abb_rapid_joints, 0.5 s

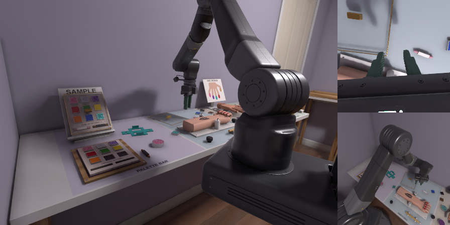R joints 32 51 76 1 52 -41, 501 -355 81, 1 1 -100, 14 -99 0, 38. Torso joints 476. Base. Camera 3 514 318, 56 -78 -27, -80 -59 5
MoveAbsJ [32.5,51.3,76.0,0.8,52.2,-41.0], vmax, fine, tool0;
g_MoveTo 37.9;
Set_torso [476.1];
Set_base [0.0,0.0,0.0];

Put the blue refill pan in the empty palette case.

MoveAbsJ [40.9,61.7,56.8,0.3,61.4,-53.4], vmax, fine, tool0;
Set_base [0.0,-0.1,0.0];
